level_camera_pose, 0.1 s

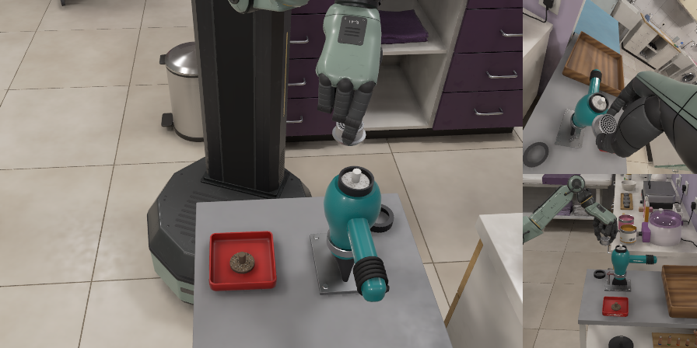R 134 492 635, 0 100 0, -25 0 -97, 21, tips 20 28 149, 20 83 150, 8 54 76, -13 51 68. Base. Camera 747, 0 68 73, 100 0 0
R534623409500600500475500403021t500500500i500500500m500500500r500500500 B500500500

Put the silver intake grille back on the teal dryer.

R534620398500600500492500400006t501511498i501489498r500501500
